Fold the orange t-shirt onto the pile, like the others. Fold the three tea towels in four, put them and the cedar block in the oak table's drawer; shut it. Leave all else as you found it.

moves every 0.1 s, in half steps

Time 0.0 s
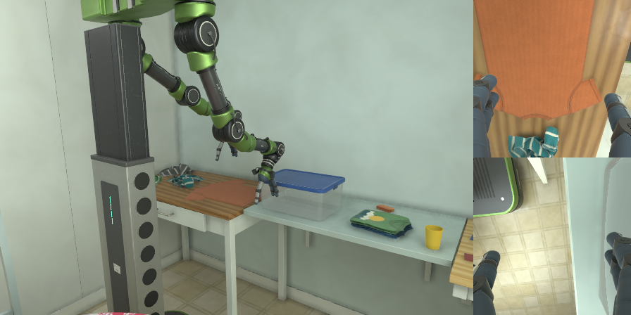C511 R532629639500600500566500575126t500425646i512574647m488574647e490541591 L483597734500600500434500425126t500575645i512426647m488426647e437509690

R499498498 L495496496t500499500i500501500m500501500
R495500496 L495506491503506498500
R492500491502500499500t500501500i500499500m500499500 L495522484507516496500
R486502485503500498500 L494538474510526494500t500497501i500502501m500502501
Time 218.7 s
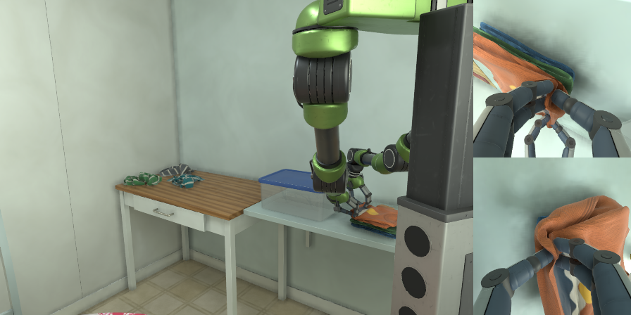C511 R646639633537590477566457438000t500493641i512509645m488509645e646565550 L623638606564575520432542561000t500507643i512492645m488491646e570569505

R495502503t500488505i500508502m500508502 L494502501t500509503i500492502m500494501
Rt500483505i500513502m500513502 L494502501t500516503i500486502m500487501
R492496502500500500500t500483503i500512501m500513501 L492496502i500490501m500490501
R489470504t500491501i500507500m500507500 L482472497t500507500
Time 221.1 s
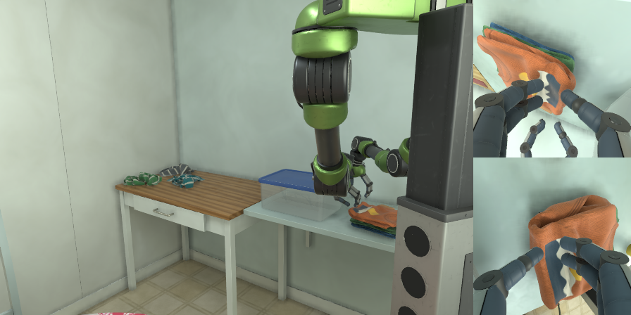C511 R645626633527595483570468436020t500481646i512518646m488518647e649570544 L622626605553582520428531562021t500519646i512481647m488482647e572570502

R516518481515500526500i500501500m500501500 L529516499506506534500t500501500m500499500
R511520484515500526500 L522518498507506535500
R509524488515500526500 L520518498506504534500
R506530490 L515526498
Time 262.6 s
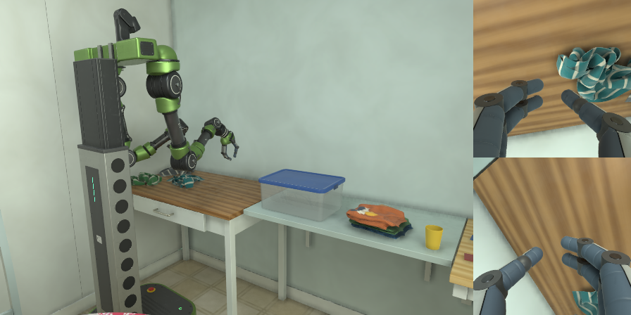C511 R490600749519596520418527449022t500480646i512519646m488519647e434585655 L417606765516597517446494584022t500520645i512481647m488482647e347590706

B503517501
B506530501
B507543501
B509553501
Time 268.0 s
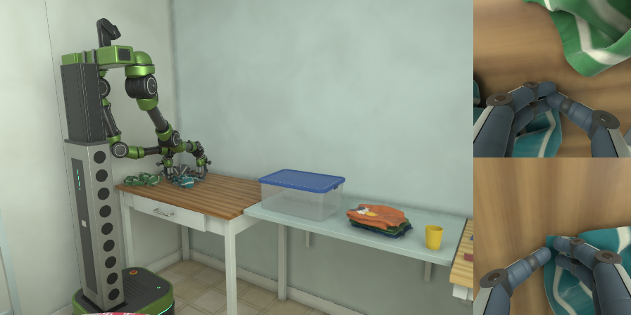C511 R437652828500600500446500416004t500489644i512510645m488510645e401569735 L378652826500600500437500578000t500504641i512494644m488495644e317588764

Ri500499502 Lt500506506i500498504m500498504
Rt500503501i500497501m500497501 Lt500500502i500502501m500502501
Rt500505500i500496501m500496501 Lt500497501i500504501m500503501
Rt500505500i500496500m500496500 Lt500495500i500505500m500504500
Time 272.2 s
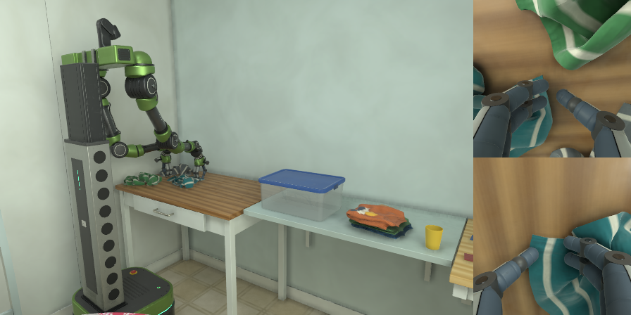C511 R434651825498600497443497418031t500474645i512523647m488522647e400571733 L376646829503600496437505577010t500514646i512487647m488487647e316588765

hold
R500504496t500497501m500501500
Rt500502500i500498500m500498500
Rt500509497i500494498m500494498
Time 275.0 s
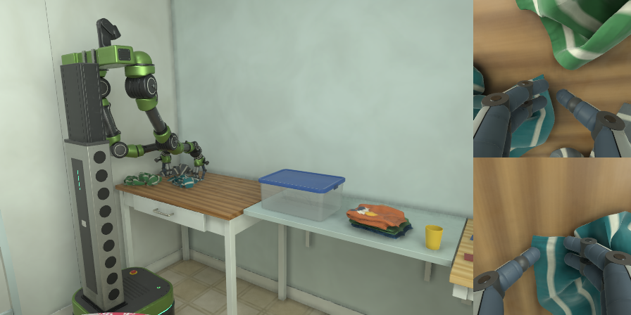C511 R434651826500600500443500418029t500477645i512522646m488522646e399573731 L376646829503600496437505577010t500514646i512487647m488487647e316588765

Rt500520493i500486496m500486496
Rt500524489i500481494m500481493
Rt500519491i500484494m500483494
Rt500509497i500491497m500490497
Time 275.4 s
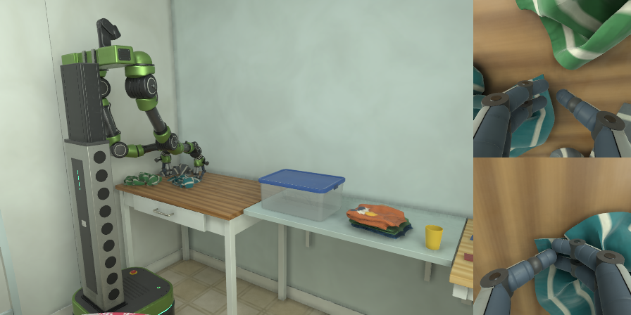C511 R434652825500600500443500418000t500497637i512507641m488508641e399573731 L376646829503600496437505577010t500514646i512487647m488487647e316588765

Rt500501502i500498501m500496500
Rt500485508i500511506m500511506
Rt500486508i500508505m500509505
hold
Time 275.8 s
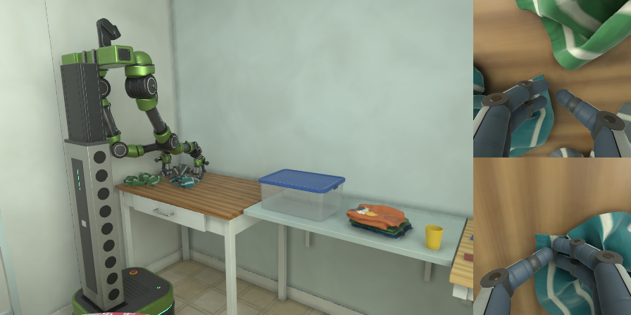C511 R434652826500600500443500418005t500489643i512511645m488511645e399573731 L376646829503600496437505577010t500514646i512487647m488487647e316588765

Ri500505502m500504502
Rt500496502i500504502m500504502
R501502497t500499501i500501501m500501501
Rt500507497i500494498m500494498
Rt500515493i500488495m500488495
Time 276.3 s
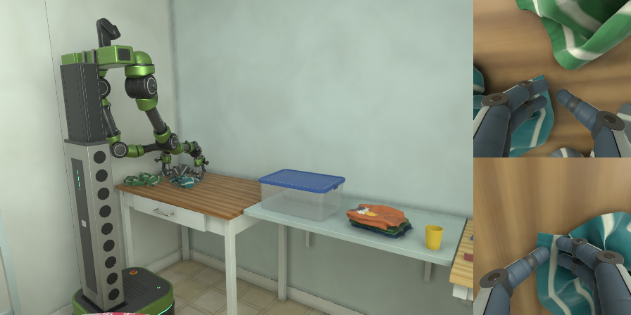C511 R434651826500600500443500418007t500488645i512512646m488512646e399573731 L376646829503600496437505577010t500514646i512487647m488487647e316588765

Rt500515493i500487495m500487495
Rt500493503i500504502m500504502
Rt500492505i500505503m500505503
Rt500494503i500504502m500504502
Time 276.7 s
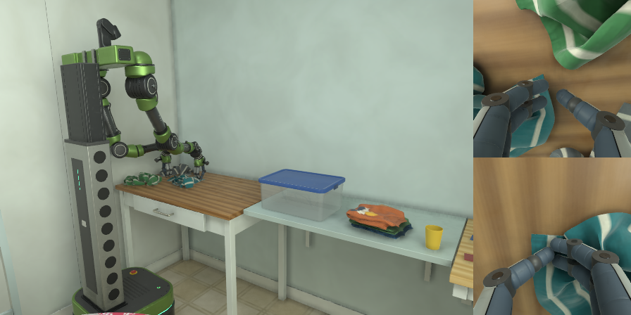C511 R434652826500600500443500418000t500492643i512507645m488507645e399573731 L376646829503600496437505577010t500514646i512487647m488487647e316588765

Rt500496502i500504502m500503502
Rt500502500i500499500m500499500
Rt500510495i500493497m500492497
Rt500518490i500486494m500485493
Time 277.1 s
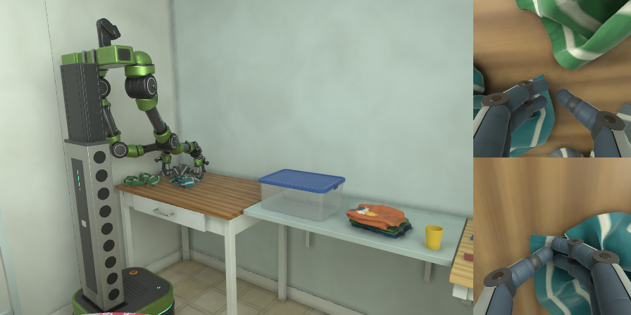C511 R434652825500600500443500418000t500494643i512507645m488507645e399573731 L376646829503600496437505577010t500514646i512487647m488487647e316588765

Rt500520488i500484492m500483492
Rm500486493
Rt500495505i500502503m500501503
Rt500495505m500501503
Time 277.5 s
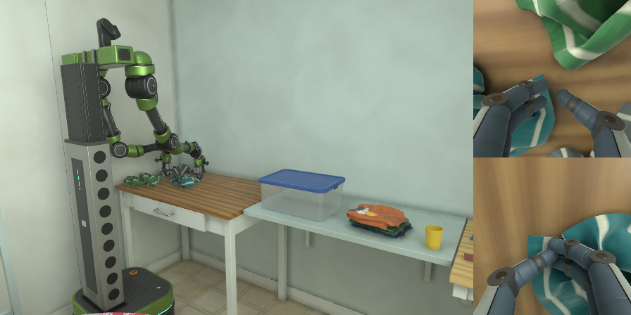C511 R434652826500600500443500418000t500497643i512504645m488503645e399573731 L376646829503600496437505577010t500514646i512487647m488487647e316588765

Rt500497504i500501503m500500502
Rt500501502i500498502m500497501
Rt500503501i500497501
Rt500501500i500499500m500499500
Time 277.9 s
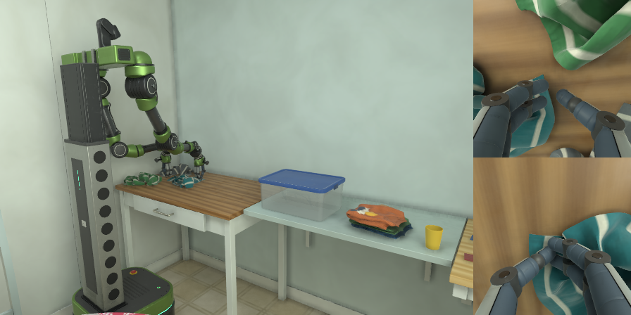C511 R434651826500600500443500418000t500496646i512503647m488503647e399573731 L375646829503600496437505577010t500514646i512487647m488487647e316588765

Rt500512493i500490495m500490495
Rt500521487i500483491m500482491
Rt500525484i500479489m500479488
hold
Rt500522486
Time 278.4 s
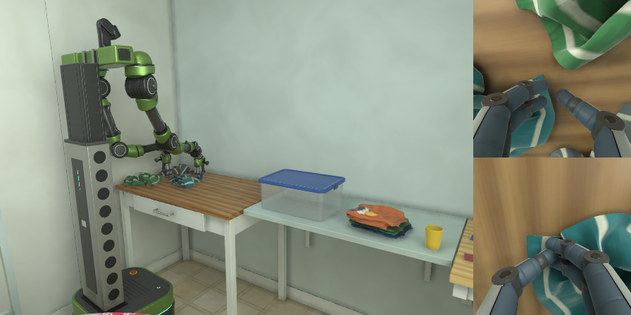C511 R434651826500600500443500418000t500500643i512501646m488500646e399573731 L376646829503600496437505577010t500514646i512487647m488487647e316588765

Ri500482490
hold
hold
hold
R499498498
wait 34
R504494502
R507490508
R509490511498500501500t500514491i500489493m500488493
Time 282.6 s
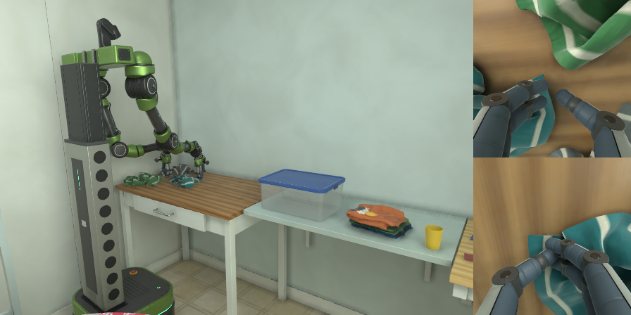C511 R434651826500600500443500418000t500500643i512501646m488500646e399572732 L376646829503600496437505577010t500514646i512487647m488487647e316588765

R508492509497500502500t500502498i500498498m500498498
Rt500486502i500513501m500513501
Rt500485502i500513501m500514501
Rm500512501
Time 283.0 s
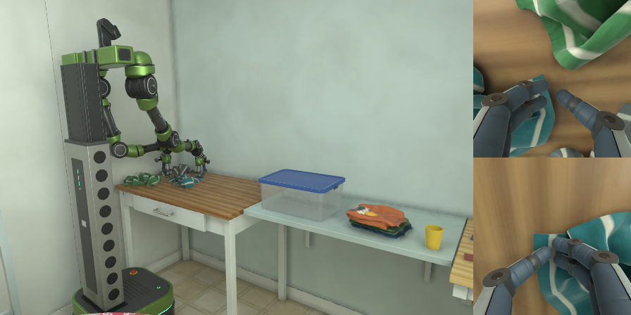C511 R435650828499600498443498418006t500488645i512511646m488511647e400570734 L376646829503600496437505577010t500514646i512487647m488487647e316588765

hold
hold
Rt500496500i500504500m500504500
R498500497
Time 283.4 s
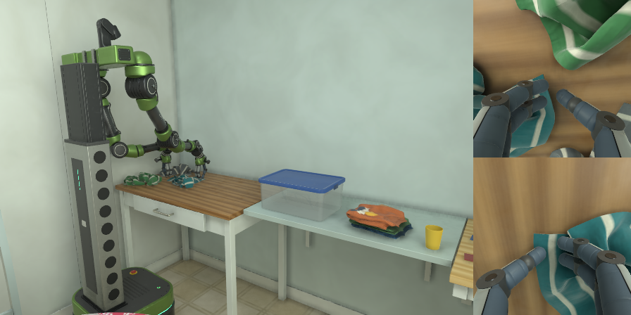C511 R435650827499600498443498418016t500483645i512516647m488516647e400570734 L376646829503600496437505577010t500514646i512487647m488487647e316588765

R495500496t500496500i500504500m500504500
R494498494t500496500i500505500m500504500
R494498494m500504500
Rt500495500i500505500m500505500
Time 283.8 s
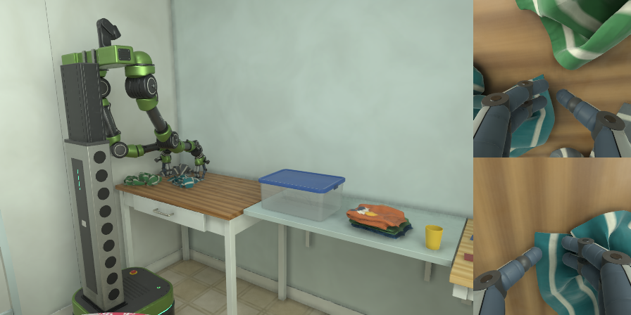C511 R434650827499600499443498418025t500478645i512521647m488520647e400571734 L376646829503600496437505577010t500514646i512487647m488487647e316588765

R497498495i500504500
hold
R498498497
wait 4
R499502498
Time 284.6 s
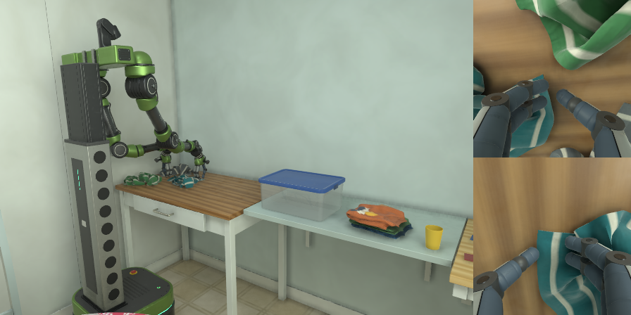C511 R434650827499600498443498418032t500475645i512524647m488523647e400571733 L376646829503600496437505577010t500514646i512487647m488487647e316588765

R499506498
R499510498
R499510498
hold
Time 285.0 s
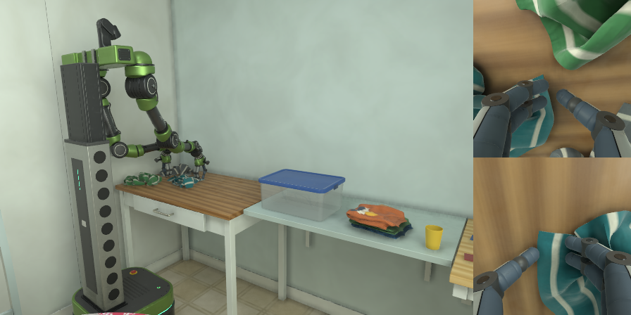C511 R434651827499600498443498418031t500476645i512524647m488524647e400571734 L376646829503600496437505577010t500514646i512487647m488487647e316588765

hold
hold
R501506497498500501500
Rt500505499i500496499m500495499
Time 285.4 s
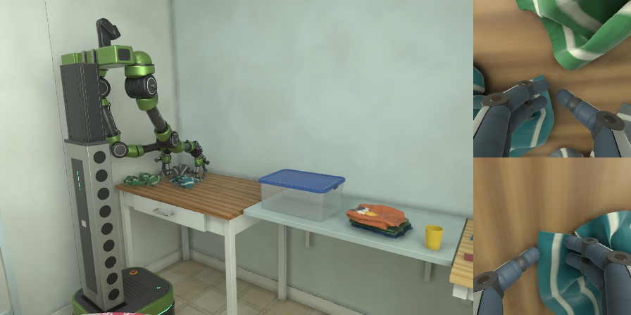C511 R434651827499600498443498418031t500476645i512524647m488524647e400570734 L376646829503600496437505577010t500514646i512487647m488487647e316588765

Rt500513496i500489497m500489497
Rt500515495i500487496m500487496
Rt500520492i500484495m500484495
R498502497t500518492i500484495m500484495
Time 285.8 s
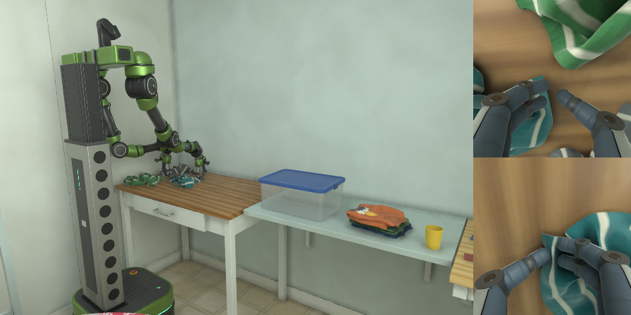C511 R434652827498600498443497418004t500491640i512513643m488511643e400570735 L376646829503600496437505577010t500514646i512487647m488487647e316588765

hold
Rt500506499i500493499m500494499
Rt500502501i500497500m500498500
Rt500499502i500499501m500500501
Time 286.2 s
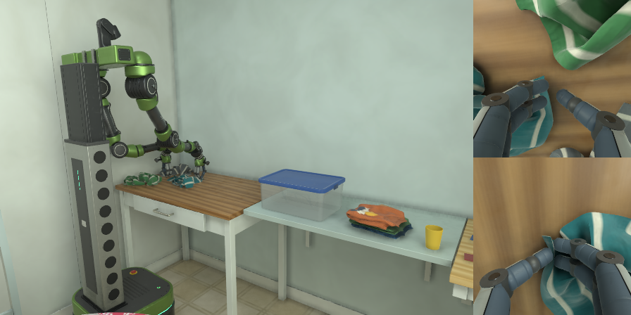C511 R434652827498600498443497418000t500492642i512510644m488509644e400570735 L376646829503600496437505577010t500514646i512487647m488487647e316588765

Rt500498502i500500501m500501501
Rt500497502i500501501m500501501
Rt500497502i500502502m500502502
hold
Rt500503499i500498500m500498500
Rt500510496i500493498m500493498
R500502496t500517491i500487494m500487494
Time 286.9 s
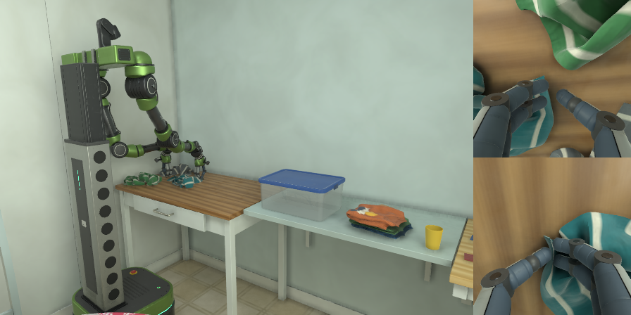C511 R434652827498600498443497418000t500491643i512509644m488508644e400570735 L376646829503600496437505577010t500514646i512487647m488487647e316588765

Rt500519489i500485493m500485493
R500500496
hold
Rt500518490
R499498498
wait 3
R499492498
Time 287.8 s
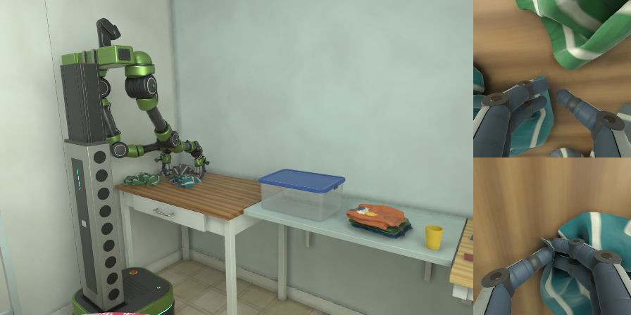C511 R434652827498600498443497418000t500493642i512508644m488506644e400570734 L376646829503600496437505577010t500514646i512487647m488487647e316588765

R501486497
R507476496503500505500
R515468494506500510500
R518462494508500514500
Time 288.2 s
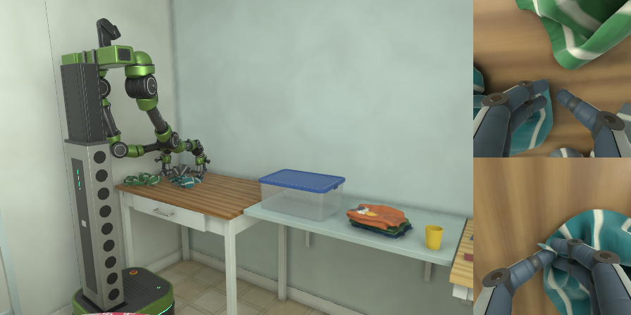C511 R435648826495600500443497418000t500494642i512507643m488506644e400571733 L376646829503600496437505577010t500514646i512487647m488487647e316588765

R516464495508500514500
R511474496506500510500
hold
R501494497
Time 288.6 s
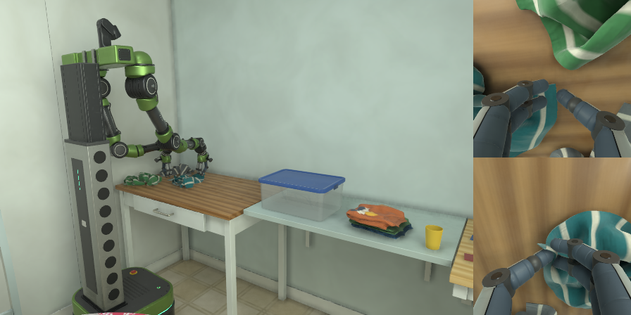C511 R437645826490599503443497418000t500494642i512507643m488506644e402572730 L376646829503600496437505577010t500514646i512487647m488487647e316588765

hold
hold
L505500501503490501500t500502500i500498500m500498500
L514504503505482504500t500504500i500496500m500496500
L523510507505482504500
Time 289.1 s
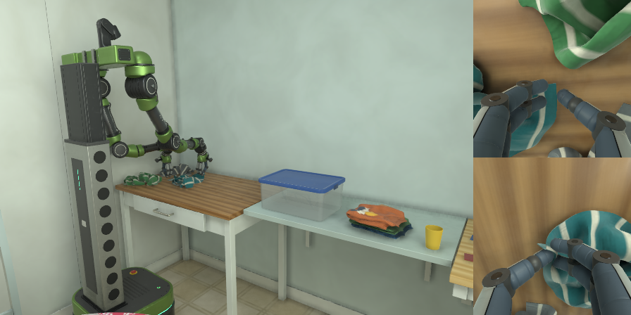C511 R437644826490599503443497418000t500494642i512507643m488506644e402572730 L376646829503600497434504575013t500515646i512486647m488486647e317587765

L526516508t500503500i500497500m500497500
L524516504t500503500i500497500m500497500
L517514501t500504500i500496500m500496500
L512510497t500504500i500495500m500495500
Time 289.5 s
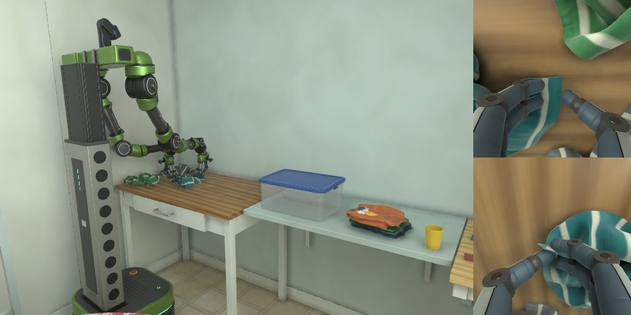C511 R437645826490599503443496418000t500494642i512507643m488506644e402572730 L380649830501600499430502572020t500520646i512482647m488482647e322586768

L507510496
L503506493t500503500i500497500m500497500
L503504493i500498500m500498500
hold
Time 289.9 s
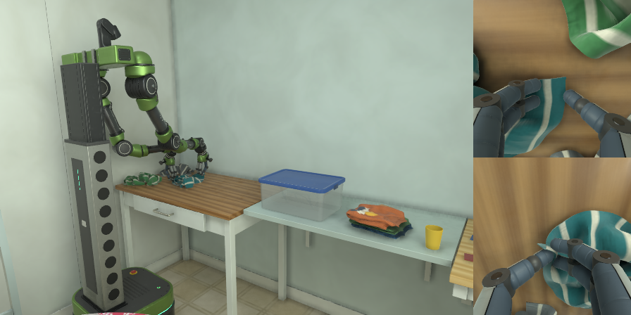C511 R437645826490599503443496418000t500494642i512507643m488506644e402572730 L381650830501600499430502572028t500523646i512478647m488478647e322586768

L501502497
L499504498
L499506498
L499508498
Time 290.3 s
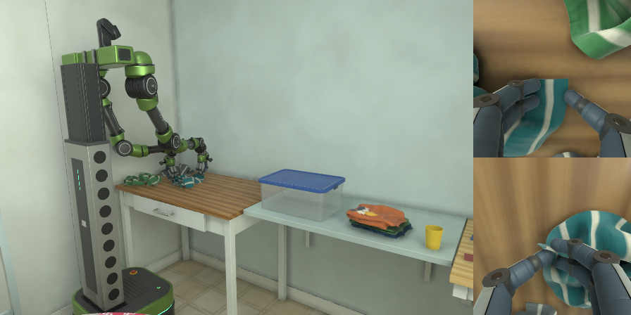C511 R437645826490599503443496418000t500494642i512507643m488506644e402572730 L382651830501600499430502572029t500524646i512477647m488477647e323586768

L499510498
hold
hold
hold
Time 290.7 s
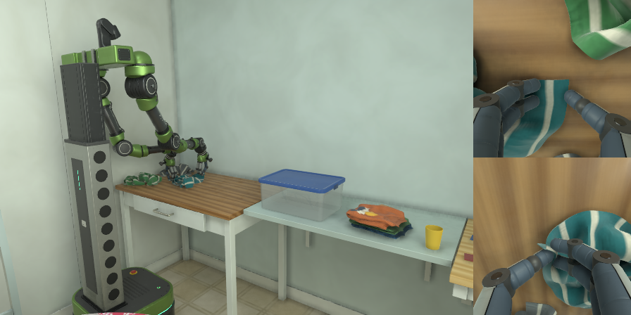C511 R437644826490599503443497418000t500494642i512507643m488506644e402572730 L382651830501600499430502571029t500524646i512477647m488477647e323586768

L499506498497500499500
L499506498496500498500t500499500m500501500
Lt500492497i500506498m500507498
L499506498498500497500t500483494i500513496m500513496
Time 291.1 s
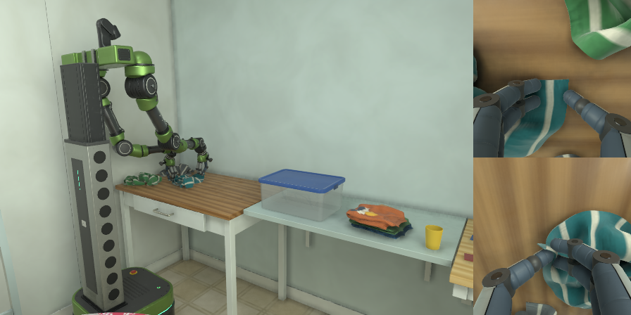C511 R437645826490599503443497418000t500494642i512507643m488506644e402572730 L382652830502600498430503571023t500520644i512480646m488480646e323586769

Lt500476489i500519493m500519493
L497502499498500497500t500479491i500517494m500517494
Lt500486494i500513496m500513496
Lt500493498i500508498m500508498
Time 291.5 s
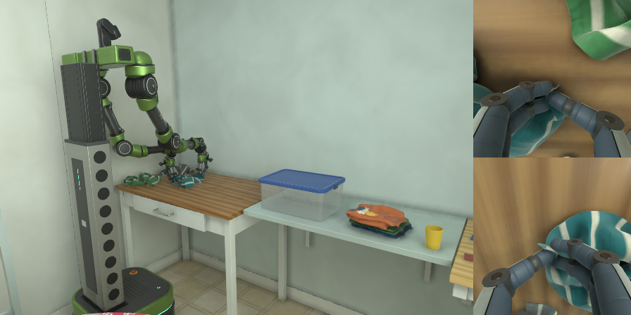C511 R437645826490599503443496418000t500494642i512507643m488506644e402573730 L382652830504600497430505571000t500505639i512492642m488492643e322586768

Lt500496500i500505499m500505499
Lt500499501i500503500m500503500
Lt500502503i500500501m500500501
Lt500504503i500499501m500499501
Lt500504503i500499501
Lt500504502i500498501m500498501
Lt500503502i500497502m500497502
Lt500503502
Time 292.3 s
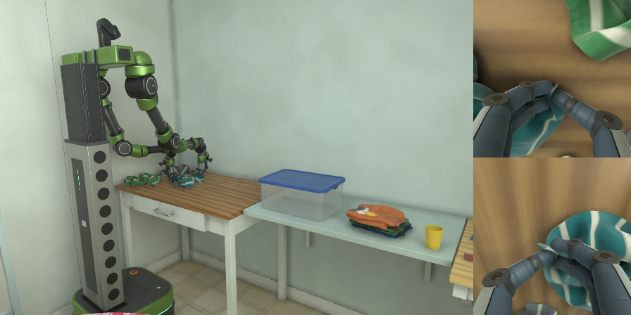C511 R437644826490599503443496418000t500494642i512507643m488506644e402572730 L382652830504600497430505571000t500509643i512491644m488491644e322586768

Lt500503502
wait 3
Lt500503501
hold
L499502498i500498501m500498501
Lt500499502i500502502m500502502
Li500502501m500502501
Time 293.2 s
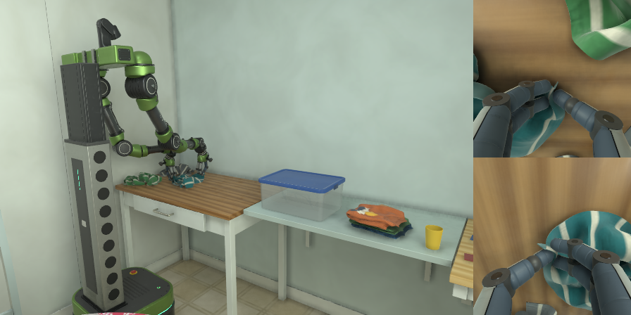C511 R437644826490599503443497418000t500494642i512507643m488506644e402572730 L382652830504600497430505571002t500509644i512490646m488490646e322586768

L499502498i500503501m500503501
Lt500496500i500505500m500505500
Lt500496500m500505500
Lt500495500i500505500m500505500
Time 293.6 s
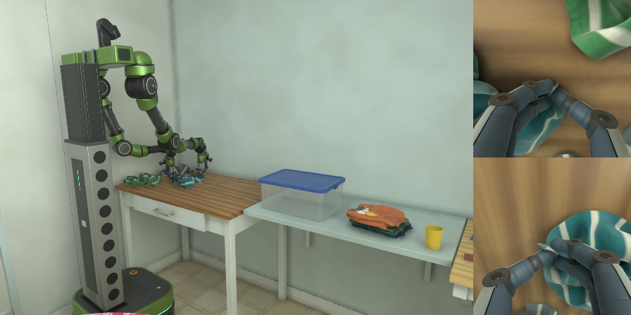C511 R437644826490599503443497418000t500494642i512507643m488506644e402572730 L382651830504600497430505571000t500508646i512493647m488493647e322586768

Lt500497500i500506500m500506500
Lt500499499i500507499m500506499
Lt500493497i500506497m500506497
Lt500482491i500513493m500513493
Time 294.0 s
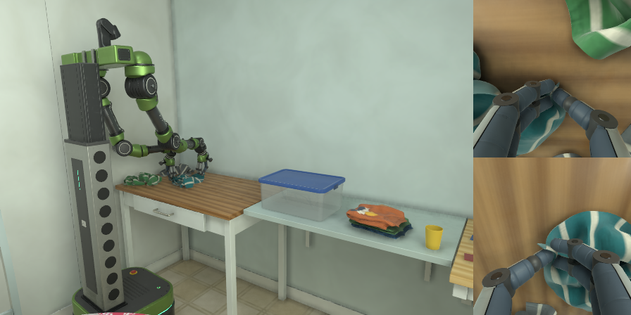C511 R437644826490599503443497418000t500494642i512507643m488506644e402572730 L382651830504600497430505571000t500509646i512495648m488495648e322586769

Lt500473485i500519489m500520489
Lt500471483i500522488m500522488
hold
L498504497
hold
L498502497
L498500497
hold
